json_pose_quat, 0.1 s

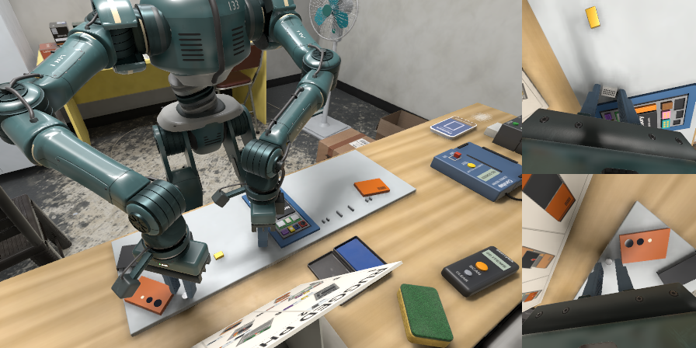R 545 -276 44, 0 0 -100, -71 -71 0, 22. L 499 -79 27, 0 0 -100, -88 47 0, 32. Base. Camera 869 -296 533, -68 40 -61, 51 86 -1
{"right": {"position": [0.545, -0.276, 0.044], "rotation": [0.001, -0.924, 0.383, 0.003], "gripper": 0.022}, "left": {"position": [0.499, -0.079, 0.027], "rotation": [0.000, -0.516, 0.857, 0.000], "gripper": 0.032}, "base": [0.000, 0.000, 0.000]}

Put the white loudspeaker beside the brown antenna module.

{"left": {"gripper": 0.019}}
